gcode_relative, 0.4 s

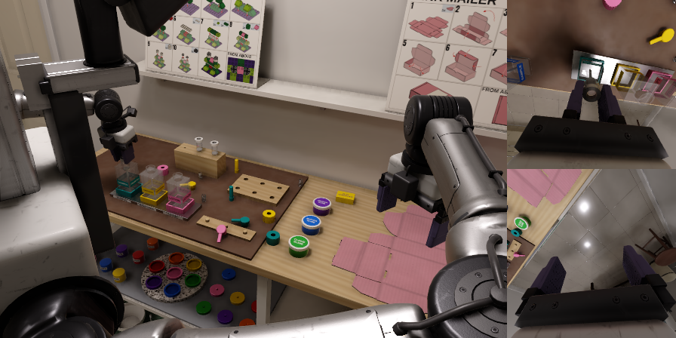R 560 -187 327, 0 0 -100, 0 -100 0, 94. L 271 596 147, 12 9 -99, 58 -82 0, 27. Base. Camera 70 -513 728, 44 74 -51, 87 -50 1

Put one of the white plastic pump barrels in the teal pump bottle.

T2 G91 G1 X0.2 Y0.0 Z-0.3 A0.0 B0.0 C0.0 S39.6
